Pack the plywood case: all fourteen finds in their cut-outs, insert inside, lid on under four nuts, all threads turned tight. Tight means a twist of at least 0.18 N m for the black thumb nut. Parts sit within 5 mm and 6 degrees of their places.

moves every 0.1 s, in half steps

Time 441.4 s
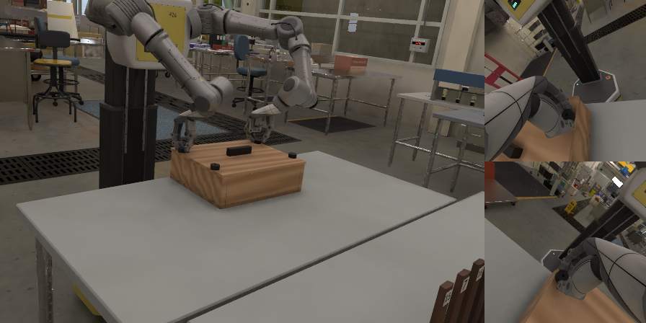C518 R463598599497600501425497566019t516534634i526569635m506568635r489545562e419498586 L526598650497600501596503471019t516467634i526432635m507431635r489456568e548502709

R496498502500518500500t504537483 Lt502473490r500500497
R497498500500528500500t504537483r500502499 Lt502473490r500500497
R497498500500532500500t504537483 Lt502473490r500499497
R496498502500534500500t504537483 Lt502473490r500499497
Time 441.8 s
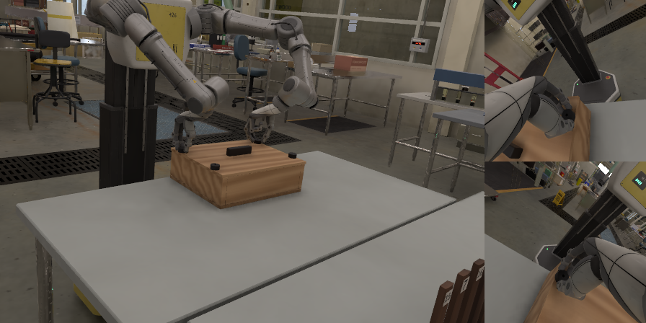C518 R463598599497600502437497578018t516534634i527568635m506568635r489547561e415499584 L526598650497600501596503471019t516467634i526432635m506431635r489456564e548502709

R496498502501534499500t504537483 Lt502473490r500499497
R496498502501532499500t504537483 Lt502473490
R496498502500528500500t504537483m500483492 Lt502473490r500499498
R496498502500518500500t504537483 Lt502473490
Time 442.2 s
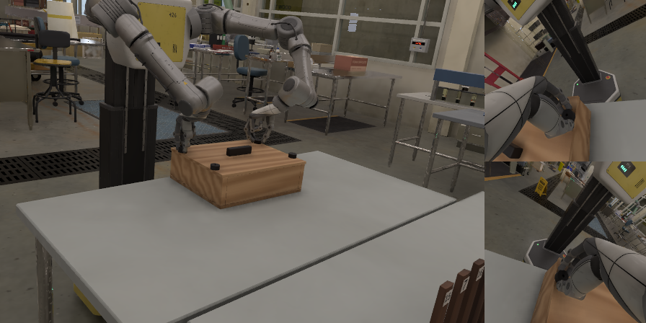C518 R463598599498600502455497589017t516534634i528568635m506568635r489547560e410500582 L526598650497600501596503471019t516467634i526432635m506431635r489455561e548502709

Rt504537483 Lt502473490r500498499
Rt504537483 Lt502473490
Rt504537483 Lt502473490
Rt502529488i496487495m499487494 Lt501479493i498509497m500511496
Rt501510497i498496498m500495498 Lt500493498i499503499m500504499
Rt500499500i500501500m500501500 Lt500501500i500499500m500499500
hold
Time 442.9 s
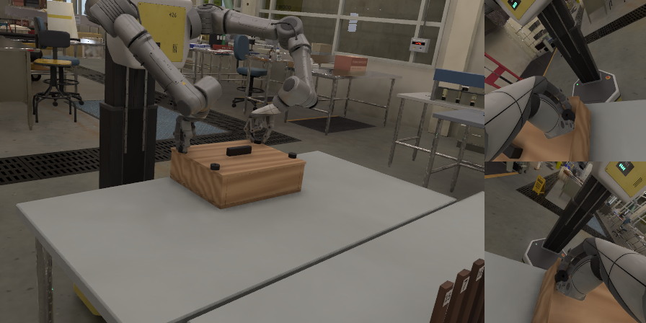C518 R463598599498600503457497590020t516532634i528568634m507569635r489547560e410500582 L526598650497600501596503471021t515468634i526431635m506430636r489453560e548502709

Li500499500
Rt500500499i500501500m500500499 Lt500500499i500499500m500499500
Rt500498499i500504500m500502499 Lt500502500i500497500m500497500
Rt499494500i500509501m500506500r500499503 Lt499506500i500493500m500493500r500502503
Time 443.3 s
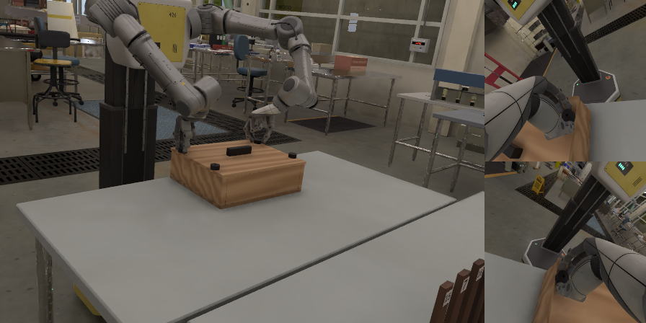C518 R463598599498600503457497590025t515530633i528571635m507572635r489547560e409500582 L526598650497600501596503471026t515470634i526429635m506428635r489453560e548502709

R499498501t499494500i499509500m500507500r500499506 Lt499506500r500501505
Rt499496501i498504501m500504501r500499506 Lt499504500i499497500m501497500r500501506
Ri498499500m500501500r500499506 Lt500501500r500501506
Ri499498500m500499500r500498505 Lr500501505
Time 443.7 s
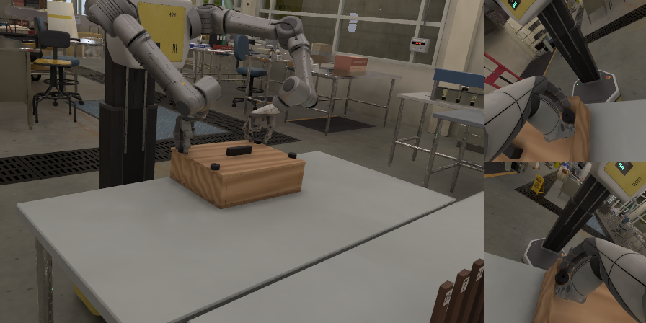C518 R463598599498600503458497591035t514525634i526576635m507577635r489545568e409500582 L526598650497600501596503471035t514475634i525424635m507423635r489455568e548502709

Lm500501500r500502504
Rr500499502
hold
Lr500500501
R499500501
Rt500502500i500499500m500499500 L499498504t500499500i500501500m500502500
Rt501505500i500496500m500495500 Lt501495500i500504500m500505500
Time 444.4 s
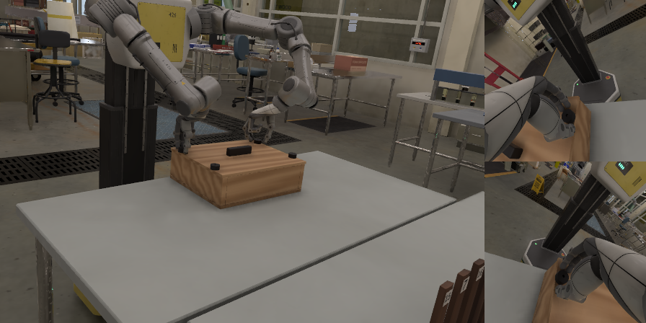C518 R463598599498600502458497591034t514525634i526576635m507576635r489544571e409500582 L526598650497600501596503471035t514475634i525424635m507424635r489457571e548502709

Lm500505500
Rt501505500i500496500m500495500 Li500504500m500505500
Rt501505500i500496500m500495500 Lt501497500i500504500m500505500
Rt501505500i499500500m500495500 Lt501497500i500504500m500501500
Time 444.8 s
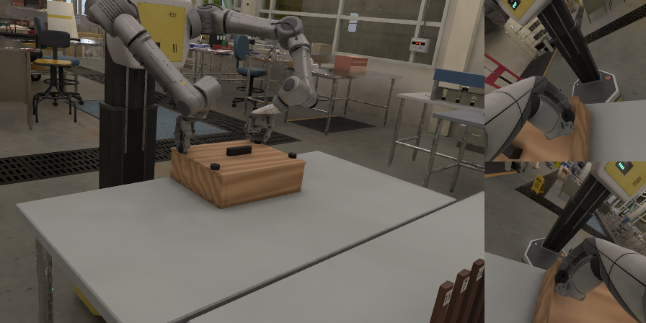C518 R463598599498600502458497591024t515530634i526571635m507570635r489544571e409500582 L526598650497600501596503471024t515470634i525429635m507430636r489456571e548502709

Rt501505500m500501500 Lt501496500i500504500
Rt501507498i499496499m500496498 Lt500501500i500504500
Rt502522493i499488497m499489495r500500498 Lt500494498i500503499m500505498
Rt504534485i498481494m499481492r500500497 Lt502479493i499509496m499512495r500500497
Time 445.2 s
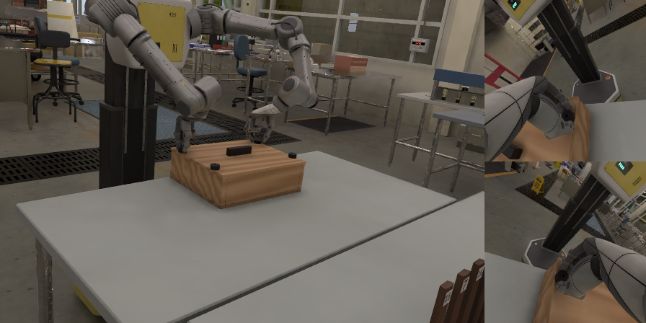C518 R463598599498600502458497591020t516533634i526570635m507569635r489544570e409500582 L526598650497600501596503471021t515469634i526432635m507430635r489456571e548502709

Rt504538482i497479493m499480491r500500497 Lt503471489i498513495m499515493
Rt504538482r500500497 Lt503472490m499515494r500500497
Rt504537483r500500497 Lt503472490r500500497
R496500502500508500500t504537482r500500497 Lt503472490i498513496r500500497
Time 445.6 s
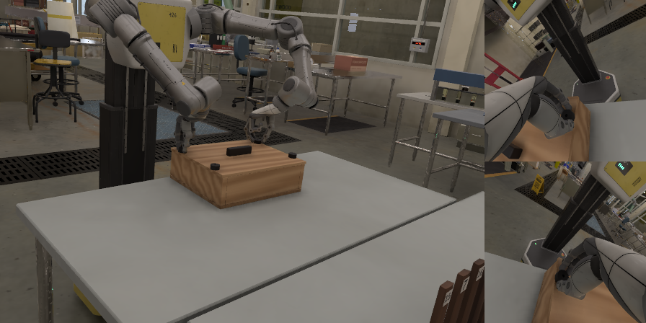C518 R463598599498600503458497591018t516534634i526570635m507568635r489544566e409500582 L526598650497600501596503471019t516467634i526433635m506431635r489456567e548502709

R496500502499520499500t504537482r500501497 Lt503471489m500516494r500500497
R496500502499528499500t504537482r500501497e483502492 Lt503471488i497514495m500516493r500499497
R496498502500532500500t504537482r500501497 Lt503470488r500499497
R496498502500534500500t504537483r500501497 Lt503469487m499517492r500499497
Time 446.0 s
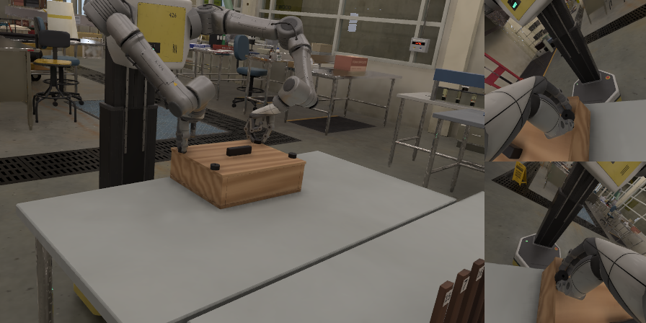C518 R463598599498600503477497597018t516534634i526569635m508568635r489545562e405499580 L526598650497600501596503471019t516467634i525433635m507431635r489455563e548502709

R497500500500534500500t504538482 Lt503469487i498515494r500499497
R496498502500532500500t504538482r500501499 Lt504465484i497517493m499519491
R496498502500528500500t504538482r500501499 Lt504464483i497518493m499520490r500499499
R496500502500518500500t504538482 Lt504463483r500499499
